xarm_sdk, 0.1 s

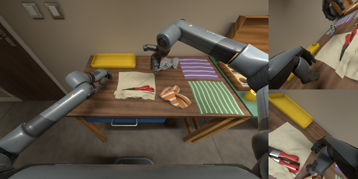R 602 -119 1002, -25 0 -97, 97 0 -25, 50, tips 16 13 124, 27 80 125, 6 80 125, -16 80 121. L 581 175 920, 29 -16 -95, -85 42 -33, 35, tips 17 -21 123, 26 -72 125, 6 -73 125, -15 -73 121. Base. Head 0 52. Camera 125 0 1416, 62 0 -79, 0 -100 0
right.set_servo_cartesian([601.6, -118.6, 1002.4, -165.2, 0.2, 90.2])
right.set_gripper_position(442)
right.move_thumb(16.4, 13.1, 123.7)
right.move_index(26.5, 79.6, 124.5)
right.move_middle(5.6, 79.5, 124.9)
right.move_ring(-15.5, 79.7, 120.6)
left.set_servo_cartesian([580.6, 174.5, 920.5, -161.0, -0.7, -116.8])
left.set_gripper_position(309)
left.move_thumb(16.9, -21.0, 123.4)
left.move_index(25.8, -72.2, 124.8)
left.move_middle(5.6, -72.6, 124.7)
left.move_ring(-14.9, -72.8, 121.1)
base.move(0.0, 0.0, 0.0)
head.move(0.1, 52.0)

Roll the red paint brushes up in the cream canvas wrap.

right.set_servo_cartesian([601.7, -118.8, 1002.2, -165.3, 0.2, 90.2])
right.move_thumb(16.8, 14.0, 123.5)
right.move_index(26.5, 78.8, 124.8)
right.move_middle(5.6, 79.3, 125.0)
right.move_ring(-16.0, 79.8, 120.6)
left.set_servo_cartesian([572.8, 148.4, 916.3, -162.2, -0.4, -108.8])
left.set_gripper_position(311)
left.move_thumb(17.0, -20.8, 123.4)
left.move_index(26.0, -72.0, 124.8)
left.move_middle(5.6, -72.3, 124.7)
left.move_ring(-14.4, -72.6, 121.5)
head.move(0.2, 51.9)
